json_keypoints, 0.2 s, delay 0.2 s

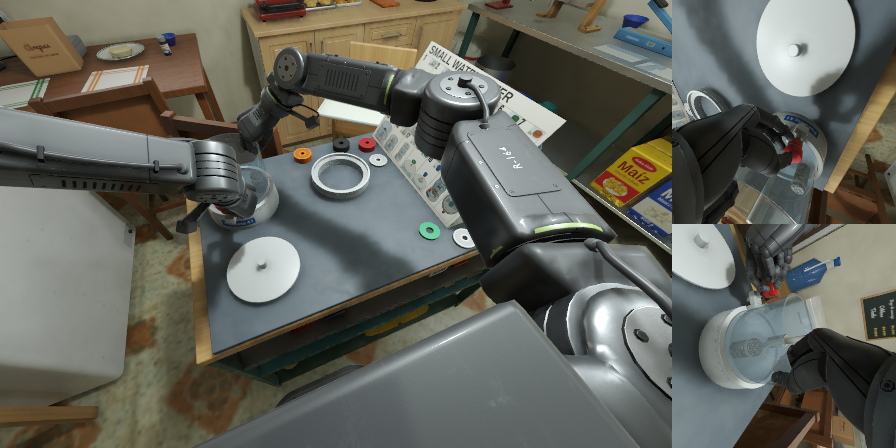R 652 -38 159, 41 11 -90, -26 97 0, 0, tips 15 34 104, 18 44 105, 7 45 106, -8 36 47, -18 35 43. L 526 63 132, 70 49 -53, 9 67 74, 9, tips 8 -32 102, 22 -56 106, 5 -52 104, -9 -36 47, -18 -35 43. Base. Head -22 54. Camera 123 -27 533, 55 -22 -81, -37 -93 0
{"right": {"points": [602.6, -51.0, 267.3, 654.7, -47.4, 158.8, 649.5, -28.1, 158.8], "thumb": [14.6, 34.3, 103.9], "index": [17.8, 44.3, 104.8], "middle": [6.8, 44.6, 105.7], "ring": [-8.4, 36.0, 46.7], "little": [-18.4, 35.5, 42.6]}, "left": {"points": [442.1, 4.4, 195.2, 527.2, 72.4, 142.7, 524.7, 53.0, 121.4], "thumb": [7.8, -32.4, 102.0], "index": [22.1, -56.1, 106.3], "middle": [4.9, -51.8, 103.6], "ring": [-9.0, -36.2, 46.8], "little": [-18.5, -35.2, 42.7]}, "base": [0.0, 0.0, 0.000], "head": [-0.379, 0.937]}

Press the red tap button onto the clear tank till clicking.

{"right": {"points": [602.5, -50.8, 267.1, 654.5, -47.3, 158.6, 649.4, -28.0, 158.6], "thumb": [17.3, 58.4, 91.9], "index": [16.9, 31.8, 99.2], "middle": [4.2, 32.5, 98.8], "ring": [-8.5, 36.2, 46.4], "little": [-18.1, 35.5, 42.7]}, "left": {"points": [443.2, -6.1, 183.0, 527.7, 64.9, 134.9, 525.9, 53.3, 118.7], "thumb": [14.4, -45.6, 96.9], "index": [18.2, -42.0, 101.3], "middle": [4.5, -46.8, 101.8], "ring": [-9.2, -36.4, 46.4], "little": [-18.0, -34.4, 42.8]}, "base": [0.1, 0.1, 0.000]}
